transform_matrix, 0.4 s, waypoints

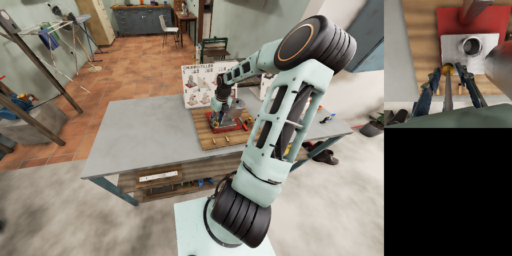R 509 -134 78, 2 0 -100, 25 -97 0, 46. Base. Camera -4 120 656, 64 -12 -75, -19 -98 0
matrix: 0.968 0.250 0.016 0.509 0.250 -0.968 0.003 -0.134 0.016 0.001 -1.000 0.078; gripper: 0.046
base: 0.000 0.000 0.000

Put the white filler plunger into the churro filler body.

matrix: 0.968 0.250 0.014 0.509 0.250 -0.968 0.003 -0.134 0.014 0.001 -1.000 0.086
